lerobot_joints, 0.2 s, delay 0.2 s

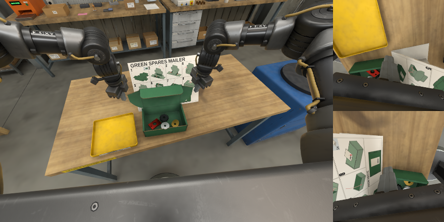R joints 104 27 -111 95 -71 6 44, 576 -214 177, 10 1 -99, -91 -40 -10, 0. L joints 106 23 -114 102 -69 5 62, 548 183 178, 10 1 -99, 96 -28 10, 0. Torso joints 798. Base. Head -5 55. Camera 122 -6 642, 57 -5 -82, -9 -100 0
{"right_j1.pos": 104.1, "right_j2.pos": 26.6, "right_j3.pos": -111.4, "right_j4.pos": 94.9, "right_j5.pos": -71.2, "right_j6.pos": 5.9, "right_j7.pos": 44.1, "right_grip.pos": 0, "left_j1.pos": 106.5, "left_j2.pos": 23.0, "left_j3.pos": -114.0, "left_j4.pos": 101.6, "left_j5.pos": -69.0, "left_j6.pos": 5.5, "left_j7.pos": 61.5, "left_grip.pos": 0, "t1.pos": 797.5, "forward.pos": 0.0, "left.pos": 0.0, "turn_left.pos": 0.0, "pan.pos": -5.1, "tilt.pos": 55.0}

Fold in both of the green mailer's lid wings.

{"right_j1.pos": 105.3, "right_j2.pos": 24.4, "right_j3.pos": -112.7, "right_j4.pos": 97.5, "right_j5.pos": -69.8, "right_j6.pos": 6.0, "right_j7.pos": 48.9, "right_grip.pos": 0, "left_j1.pos": 106.3, "left_j2.pos": 20.6, "left_j3.pos": -112.8, "left_j4.pos": 102.4, "left_j5.pos": -69.8, "left_j6.pos": 5.3, "left_j7.pos": 65.5, "left_grip.pos": 0, "t1.pos": 796.5, "forward.pos": 0.0, "left.pos": 0.0, "turn_left.pos": 0.0, "pan.pos": -5.0, "tilt.pos": 55.0}
